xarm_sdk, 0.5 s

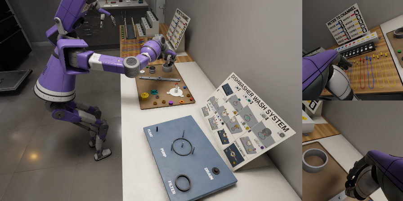R 668 -286 144, 0 0 -100, 99 -12 0, 17, tips 14 29 125, 24 60 126, 6 61 125, -10 42 56. L 418 238 334, 0 0 -100, -100 0 0, 96, tips 15 12 123, 21 -106 124, 4 -106 125, -13 -107 122. Base. Camera -31 -1120 730, 40 63 -66, 84 -54 -1
right.set_servo_cartesian([668.5, -286.0, 144.2, 180.0, 0.0, 83.3])
right.set_gripper_position(146)
right.move_thumb(14.3, 28.7, 124.8)
right.move_index(24.3, 59.6, 125.6)
right.move_middle(6.1, 60.9, 125.5)
right.move_ring(-10.2, 42.0, 55.9)
left.set_servo_cartesian([418.2, 238.0, 333.5, 180.0, 0.0, -90.0])
left.set_gripper_position(850)
left.move_thumb(15.1, 12.0, 123.1)
left.move_index(21.1, -105.7, 124.2)
left.move_middle(4.0, -106.2, 125.3)
left.move_ring(-12.5, -106.9, 121.6)
base.move(0.0, 0.0, 0.0)

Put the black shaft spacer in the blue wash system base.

right.set_servo_cartesian([668.0, -300.8, 138.5, 179.9, 0.1, 83.5])
right.set_gripper_position(16)
right.move_thumb(15.5, 39.9, 122.3)
right.move_index(23.0, 53.8, 123.9)
right.move_middle(6.0, 56.0, 123.6)
right.move_ring(-10.2, 42.1, 55.8)
left.set_servo_cartesian([418.6, 238.4, 333.3, 179.9, 0.0, -89.9])
